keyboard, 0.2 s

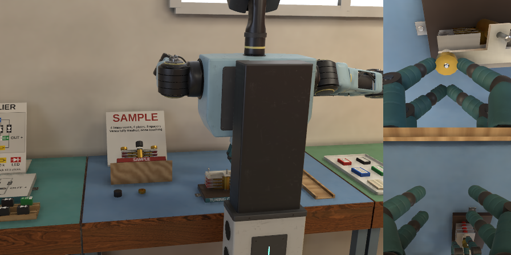R 366 508 1633, -9 100 -1, 20 0 -98, 50, tips 18 -33 131, 19 33 131, -19 33 131, -19 -33 131. L 193 567 1562, -1 100 8, -99 0 -12, 22, tips 19 18 131, 19 -20 131, -19 -7 127, -19 6 127. Base. Camera 666, 0 26 96, 100 -2 0

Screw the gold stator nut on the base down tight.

L> a3 s1 q10 z5 thumb 0 6 1 index 0 -7 1 middle 0 -6 1 ring 0 6 1
